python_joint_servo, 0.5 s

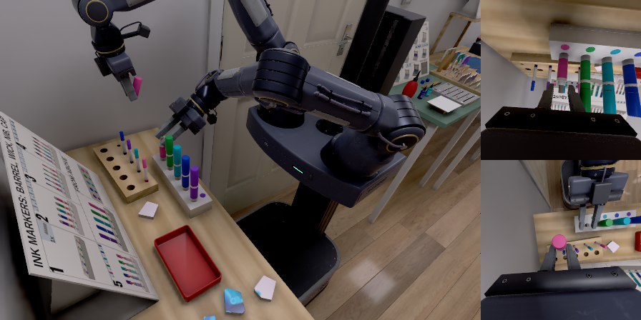R joints -5 37 -17 71 -11 85 -2, 504 -307 220, -24 1 -97, 7 100 0, 19. L joints -31 80 40 89 -121 81 120, 462 -219 113, 81 -6 -58, 7 100 0, 28. Torso joints 530. Base. Camera 760 401 631, -54 -54 -65, -77 62 12
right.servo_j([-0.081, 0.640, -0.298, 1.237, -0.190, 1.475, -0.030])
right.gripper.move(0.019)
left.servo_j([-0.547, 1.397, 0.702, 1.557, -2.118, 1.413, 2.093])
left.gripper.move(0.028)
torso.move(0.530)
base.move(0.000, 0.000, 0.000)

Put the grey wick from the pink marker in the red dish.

right.servo_j([-0.081, 0.641, -0.298, 1.237, -0.190, 1.476, -0.030])
right.gripper.move(0.000)
left.servo_j([-0.550, 1.387, 0.704, 1.559, -2.115, 1.418, 2.091])
left.gripper.move(0.000)
